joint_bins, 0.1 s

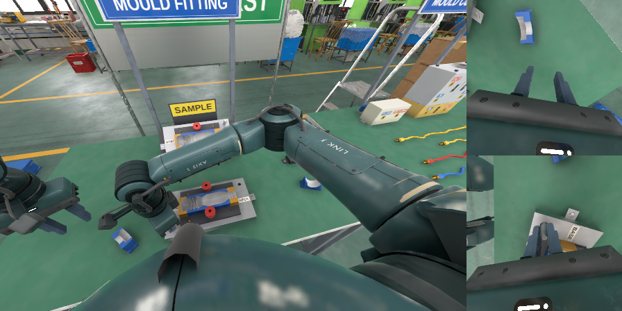R joints 82 -5 -98 97 -99 84 162, 309 113 54, 0 0 -100, 86 50 0, 13. L joints 110 78 -116 128 -90 82 -107, 342 319 116, 0 -1 -100, -41 91 -1, 39. Torso joints 417. Base. Head -14 46. Camera 108 -19 496, 68 -17 -72, -24 -97 0

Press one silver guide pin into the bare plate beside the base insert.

128 128 128 128 128 128 128 0 128 128 128 128 128 128 128 90 128 128 128 128 128 128
